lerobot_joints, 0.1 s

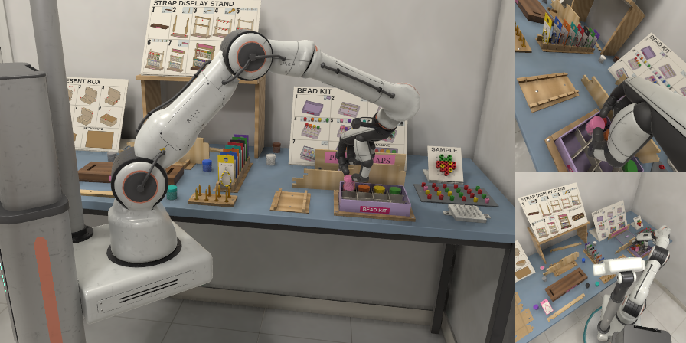R joints 19 36 76 12 94 -136, 667 -63 81, -2 5 -100, 23 97 5, 13, tips 24 42 154, 25 89 157, 9 63 92, -14 60 82, -31 58 74. Torso joints 401. Base. Camera -269 -928 543, 54 77 -34, 82 -57 1
{"j1.pos": 19.3, "j2.pos": 36.3, "j3.pos": 75.6, "j4.pos": 12.2, "j5.pos": 93.6, "j6.pos": -135.7, "grip.pos": 10, "thumb_x.pos": 24.3, "thumb_y.pos": 41.6, "thumb_z.pos": 154.3, "index_x.pos": 24.7, "index_y.pos": 88.9, "index_z.pos": 157.0, "middle_x.pos": 9.1, "middle_y.pos": 63.2, "middle_z.pos": 91.7, "ring_x.pos": -13.9, "ring_y.pos": 59.9, "ring_z.pos": 81.8, "little_x.pos": -30.7, "little_y.pos": 58.3, "little_z.pos": 74.3, "t1.pos": 400.7, "forward.pos": 0.0, "left.pos": 0.0, "turn_left.pos": 0.0}

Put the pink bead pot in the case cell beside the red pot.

{"j1.pos": 19.5, "j2.pos": 37.0, "j3.pos": 75.6, "j4.pos": 12.7, "j5.pos": 93.4, "j6.pos": -136.2, "grip.pos": 0, "thumb_x.pos": 25.0, "thumb_y.pos": 45.1, "thumb_z.pos": 153.1, "index_x.pos": 25.8, "index_y.pos": 85.8, "index_z.pos": 155.0, "middle_x.pos": 9.1, "middle_y.pos": 63.3, "middle_z.pos": 91.7, "ring_x.pos": -14.0, "ring_y.pos": 60.1, "ring_z.pos": 81.5, "little_x.pos": -30.2, "little_y.pos": 58.3, "little_z.pos": 74.3, "t1.pos": 400.7, "forward.pos": -0.1, "left.pos": 0.0, "turn_left.pos": 0.0}
